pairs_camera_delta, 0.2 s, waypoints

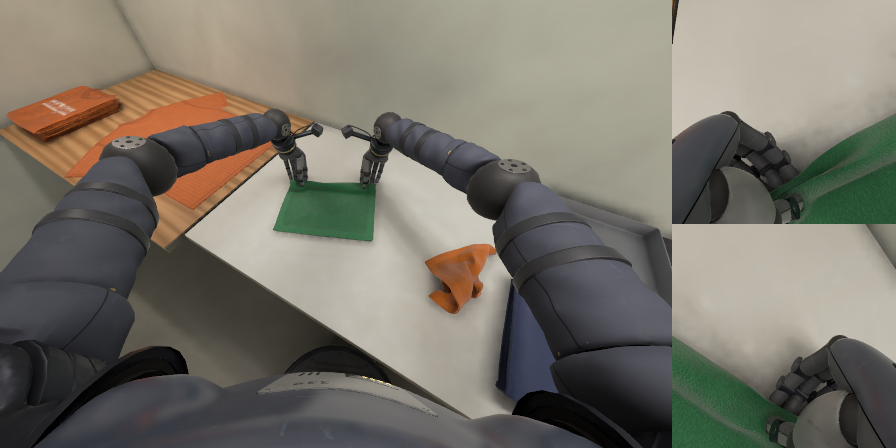R 95 -136 755, -14 84 53, 5 -53 85, 8, tips 15 37 123, 21 60 125, 4 61 125, -12 61 121, -28 61 109. L -113 -144 760, 11 85 52, -4 53 -85, 12, tips 15 -35 124, 21 -62 125, 4 -63 125, -12 -63 122, -28 -64 109. Base. Head 6 54. Camera 565, 0 -58 -81

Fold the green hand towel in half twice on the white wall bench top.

R: position x=+0 y=-9 z=+2 rotation rx=+6.1 ry=+0.0 rz=+0.0 grip=+16 thumb thumb_x=+0 thumb_y=-10 thumb_z=+1 index index_x=+0 index_y=+7 index_z=+0 middle middle_x=+0 middle_y=+5 middle_z=+0 ring ring_x=+0 ring_y=+7 ring_z=+0 little little_x=+0 little_y=+8 little_z=+0 | L: position x=+0 y=-8 z=+2 rotation rx=+6.0 ry=+0.0 rz=-0.1 grip=+18 thumb thumb_x=-1 thumb_y=+10 thumb_z=+1 index index_x=+0 index_y=-7 index_z=+0 middle middle_x=+0 middle_y=-7 middle_z=+0 ring ring_x=+0 ring_y=-6 ring_z=+0 little little_x=+0 little_y=-8 little_z=+0 | base forward=+0 left=+0 turn_left=+0.0
